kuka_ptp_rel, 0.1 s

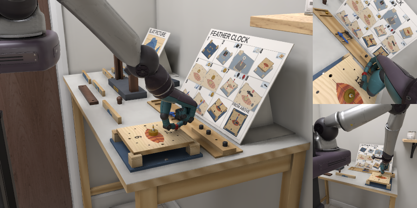R joints 77 71 45 107 137 -7 137, 460 -189 45, 1 0 -100, 91 42 0, 2, tips 18 34 106, 19 57 108, 7 45 63, -10 43 55, -22 42 51. Torso joints 841. Base. Camera 240 -1010 410, 19 93 -32, 98 -20 -2

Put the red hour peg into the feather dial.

PTP_REL {A1 -0.06, A2 0.17, A3 -0.11, A4 -0.11, A5 -0.05, A6 0.08, A7 -0.05}
GRIP(0.0)
